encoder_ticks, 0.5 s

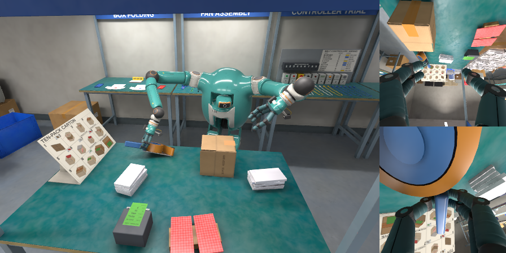R joints 106 75 -111 100 50 -50 31, 619 -378 82, 56 -25 -79, 66 71 25, 16, tips 0 -18 146, 12 16 145, -12 14 146. L joints 102 61 -43 45 -66 95 31, 651 260 375, 18 -68 -71, 97 25 0, 76, tips 0 47 146, 12 -46 146, -12 -46 147. Torso joints 434. Base. Camera 1474 287 765, -82 -33 -46, -37 93 -1
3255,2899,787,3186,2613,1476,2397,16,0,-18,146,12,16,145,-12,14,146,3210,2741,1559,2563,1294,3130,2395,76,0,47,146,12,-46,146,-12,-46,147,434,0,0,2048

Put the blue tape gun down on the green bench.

3211,2745,821,2842,3102,1378,2048,1,0,6,134,12,-5,137,-12,3,142,3209,2744,1560,2568,1296,3130,2397,76,0,48,146,12,-46,146,-12,-46,147,433,0,0,2048
